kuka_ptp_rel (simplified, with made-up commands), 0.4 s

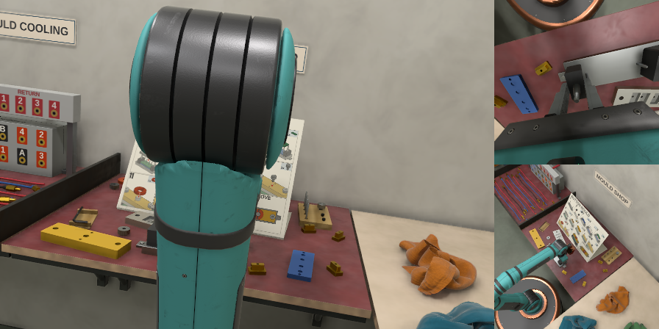R joints -25 -21 128 0 73 6, 398 156 71, 0 0 -100, -33 94 0, 29. Base. Camera -396 -253 444, 87 42 -24, 46 -88 11

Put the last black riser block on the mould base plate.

PTP_REL {A1 0.01, A2 0.22, A3 0.33, A4 0.00, A5 -0.55, A6 -0.01}
GRIP(19.8)
